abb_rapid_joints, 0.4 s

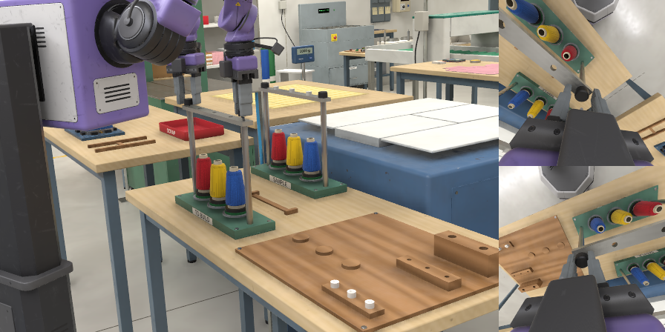R joints 157 25 20 128 -31 -53 -87, 394 -196 289, 0 0 -100, 56 83 0, 24. L joints 99 29 80 91 -51 -101 -79, 524 85 281, 0 0 -100, -15 99 0, 40. Torso joints 839. Base. Camera -784 -1088 534, 77 58 -25, 59 -81 -6
T_ROB_R: MoveAbsJ [156.7,24.8,19.7,128.3,-30.9,-52.6,-87.0], vmax, fine, tool0;
T_ROB_R: g_MoveTo 23.9;
T_ROB_L: MoveAbsJ [98.7,29.0,79.8,90.8,-51.2,-101.0,-79.2], vmax, fine, tool0;
T_ROB_L: g_MoveTo 39.5;
Set_torso [838.6];
Set_base [0.0,0.0,0.0];

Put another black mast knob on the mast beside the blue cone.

T_ROB_R: MoveAbsJ [155.5,24.3,19.4,128.4,-32.2,-50.8,-86.9], vmax, fine, tool0;
T_ROB_R: g_MoveTo 0.0;
T_ROB_L: MoveAbsJ [98.6,29.0,79.8,90.8,-51.4,-100.9,-79.3], vmax, fine, tool0;
Set_base [-0.2,0.0,0.0];
